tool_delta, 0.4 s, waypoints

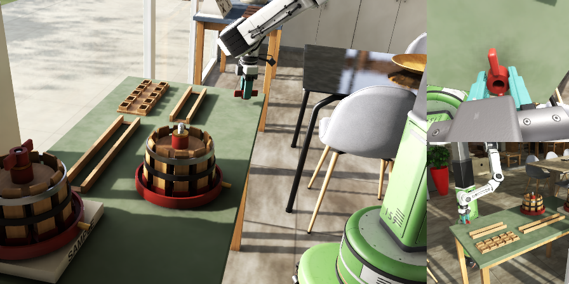R 168 650 1653, 0 100 0, -23 0 97, 34. Base. Camera 692, 3 47 88, 100 -7 0

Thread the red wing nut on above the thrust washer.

R551423452500500487466 B500500500
